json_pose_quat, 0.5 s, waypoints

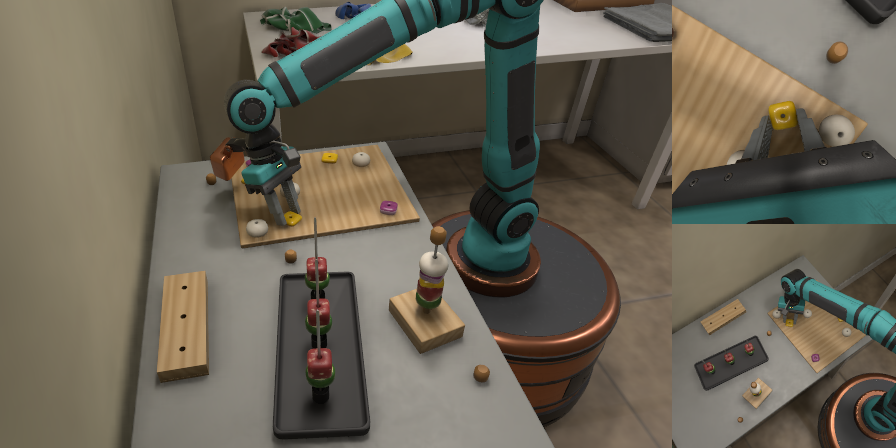R 573 333 28, -27 14 -95, 47 88 0, 35. Camera 397 1142 660, 8 -78 -63, -100 -9 0
{"arm": {"position": [0.573, 0.333, 0.028], "rotation": [0.153, -0.241, -0.958, -0.037], "gripper": 0.035}}

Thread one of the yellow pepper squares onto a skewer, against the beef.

{"arm": {"position": [0.569, 0.348, 0.087], "rotation": [0.154, -0.212, -0.965, -0.032], "gripper": 0.029}}
